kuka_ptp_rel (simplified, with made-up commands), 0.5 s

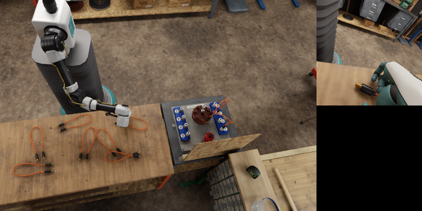R joints 18 37 73 73 -100 -77, 387 -392 855, -19 4 -98, 24 97 0, 31, tips 16 15 108, 16 78 108, 7 44 74, -10 40 66, -21 39 59. Torso joints 432. Base. Camera 503 -1068 2387, 8 45 -89, 100 1 10

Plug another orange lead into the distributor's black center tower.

PTP_REL {A1 0.62, A2 -0.57, A3 -1.20, A4 -0.79, A5 -0.62, A6 -1.47}
GRIP(19.3)
SET_thumb({thumb_x 0.7, thumb_y 6.1, thumb_z -0.2})
SET_index({index_x 1.0, index_y -8.0, index_z 0.1})
